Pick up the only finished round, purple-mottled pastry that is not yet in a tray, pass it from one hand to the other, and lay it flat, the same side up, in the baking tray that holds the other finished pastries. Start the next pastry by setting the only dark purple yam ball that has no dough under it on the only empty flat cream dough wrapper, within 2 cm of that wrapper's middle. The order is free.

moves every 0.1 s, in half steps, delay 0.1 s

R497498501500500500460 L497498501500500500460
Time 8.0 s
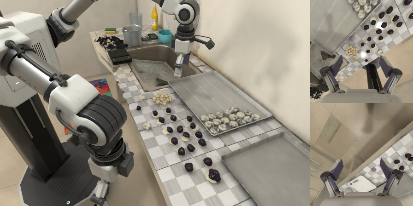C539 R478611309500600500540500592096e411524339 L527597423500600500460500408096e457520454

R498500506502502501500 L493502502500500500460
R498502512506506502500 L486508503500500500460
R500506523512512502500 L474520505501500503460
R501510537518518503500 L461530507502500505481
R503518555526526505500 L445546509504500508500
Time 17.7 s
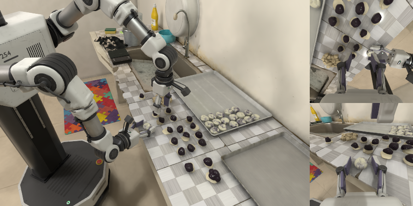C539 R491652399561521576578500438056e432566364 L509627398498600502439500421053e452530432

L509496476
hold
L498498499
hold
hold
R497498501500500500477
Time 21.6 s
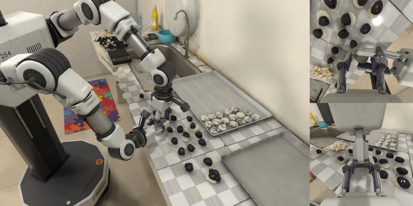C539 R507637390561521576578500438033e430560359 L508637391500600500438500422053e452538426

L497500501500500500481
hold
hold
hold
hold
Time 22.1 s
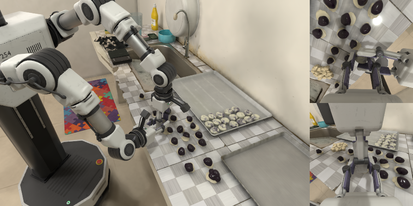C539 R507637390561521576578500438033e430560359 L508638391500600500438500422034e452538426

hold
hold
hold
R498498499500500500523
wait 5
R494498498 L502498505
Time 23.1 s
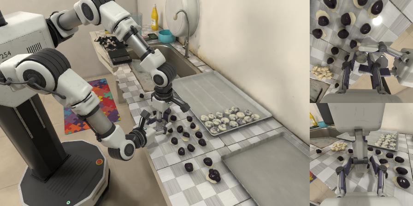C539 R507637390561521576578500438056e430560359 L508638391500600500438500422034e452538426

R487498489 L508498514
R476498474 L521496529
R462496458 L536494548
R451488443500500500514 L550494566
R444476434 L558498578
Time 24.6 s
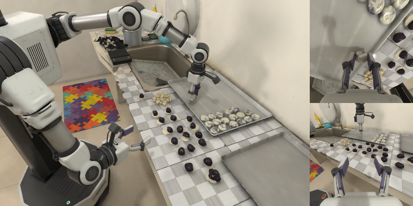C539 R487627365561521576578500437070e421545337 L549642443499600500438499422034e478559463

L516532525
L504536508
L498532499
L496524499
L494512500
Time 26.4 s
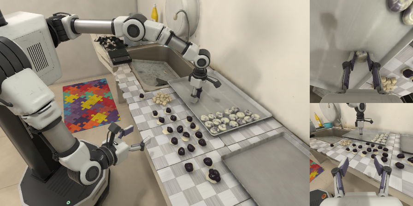C539 R487627365561521576578500438070e421545337 L552651447500600500438500422034e479568464

hold
hold
hold
L494492500
L494482500
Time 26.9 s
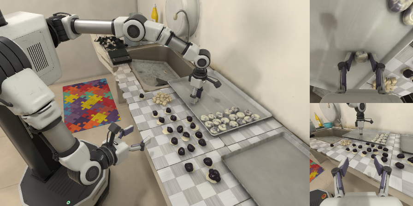C539 R487627365561521576578500438070e421545337 L552651447500600500438500422050e479568464

L496460500500500500520
L496436500
L496416500
L496404500
L493412502
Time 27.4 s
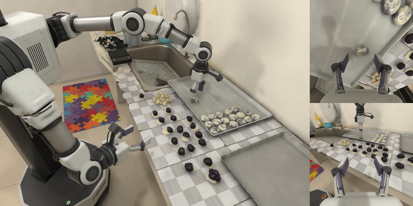C539 R487627365561521576578500438070e421545337 L552638447500600500438500422070e478557465

L494432500
L496460500
hold
L496494500
hold
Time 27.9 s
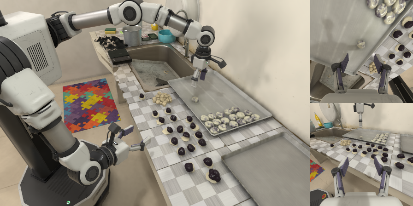C539 R487627365561521576578500438070e421545337 L552626447500600500438500422070e477552465

hold
hold
hold
hold
hold
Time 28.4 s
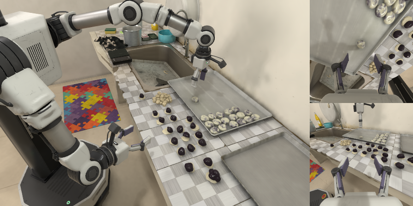C539 R487627365561521576578500438070e421545337 L552626447500600500438500422070e477552465

hold
hold
hold
hold
hold
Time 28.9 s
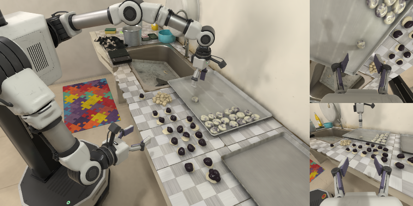C539 R487627365561521576578500438070e421545337 L552626447500600500438500422070e477552465

done
